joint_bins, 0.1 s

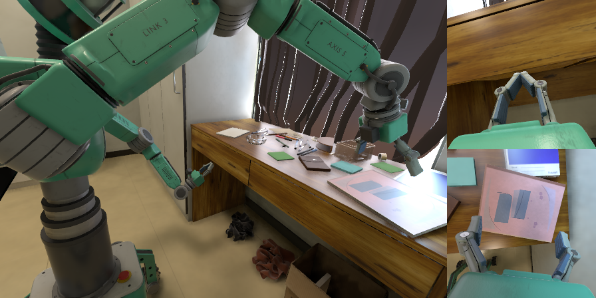R joints 131 0 -29 73 38 -37 -25, 691 -483 882, 45 -12 -88, -26 -97 0, 116. L joints 49 20 67 56 -69 96 -31, 608 237 596, 83 -1 55, -1 -100 0, 0. Torso joints 132. Base. Camera 92 -658 1071, 52 78 -34, 84 -54 4

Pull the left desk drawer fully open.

128 128 128 128 128 128 128 255 130 123 128 118 130 123 133 0 128 128 128 128
